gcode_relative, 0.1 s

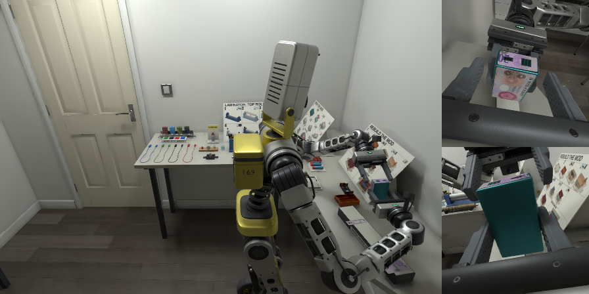R 433 -63 238, 0 100 0, 100 0 8, 54. L 431 -40 283, 3 -91 -42, -100 0 -9, 76. Base. Camera -112 -899 868, -6 89 -45, 100 4 -4

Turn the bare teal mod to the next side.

T1 G91 G1 X-0.6 Y0.5 Z-0.4 A-0.2 B-0.7 C-0.1 S13.8
T2 G91 G1 X-0.5 Y13.4 Z3.8 A0.0 B0.0 C0.0 S82.5
